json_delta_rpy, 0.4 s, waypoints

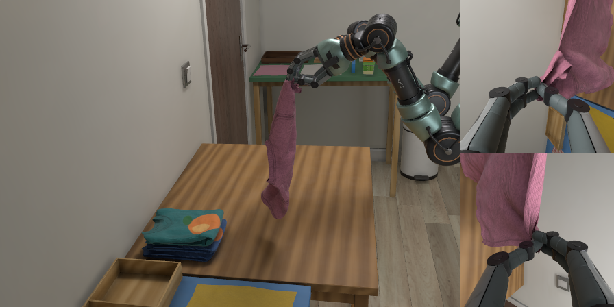R 632 -153 423, 83 30 -48, 50 0 86, 0, tips 0 -1 142, 12 2 143, -12 12 147. L 633 150 505, 82 -30 -48, -51 0 -86, 0, tips 0 7 146, 12 -3 146, -12 -5 146. Base. Camera 604 1443 861, 14 -91 -39, -99 -13 -7

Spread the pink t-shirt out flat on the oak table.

{"right": {"position": {"x": -0.2, "y": -0.1, "z": 0.0}, "thumb": {"thumb_x": 0.0, "thumb_y": 15.4, "thumb_z": -9.2}, "index": {"index_x": 0.0, "index_y": -7.3, "index_z": -3.6}, "middle": {"middle_x": 0.0, "middle_y": -19.0, "middle_z": -8.3}}, "left": {"position": {"x": -0.2, "y": 0.1, "z": 0.4}, "thumb": {"thumb_x": 0.0, "thumb_y": -24.8, "thumb_z": -14.2}, "index": {"index_x": 0.0, "index_y": 17.7, "index_z": -9.4}, "middle": {"middle_x": 0.0, "middle_y": 17.6, "middle_z": -9.5}}, "base": {"forward": -85.0, "left": -68.0, "turn_left": 0.0}}
